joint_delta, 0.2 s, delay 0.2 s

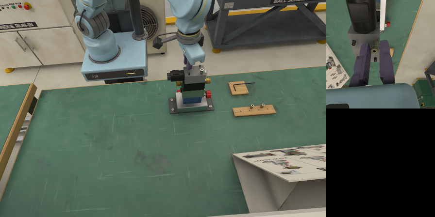R joints -54 25 -8 96 -15 70 -79, 399 373 216, 0 1 -100, -97 -24 -1, 15. Torso joints 473. Base. Camera 873 287 654, -56 -1 -83, 6 100 -5

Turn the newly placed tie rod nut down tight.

R592497615500446500045499 B500500500
